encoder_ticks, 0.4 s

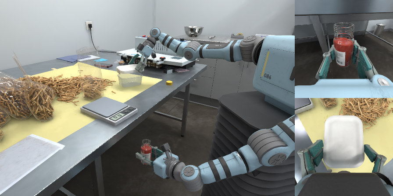R joints 63 56 41 53 -89 -52, 497 -592 868, 59 12 -80, 24 -97 4, 109. L joints 37 -11 29 84 -50 70, 544 -89 649, 46 -86 -21, -88 -47 0, 41. Torso joints 162. Camera 687 508 1173, -22 -88 -41, -97 24 2
2766,2683,2515,2654,1034,1462,109,2465,1918,2381,3000,1482,2844,41,162

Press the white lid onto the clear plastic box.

2758,2676,2516,2647,1042,1462,90,2464,1918,2383,2999,1482,2846,15,162
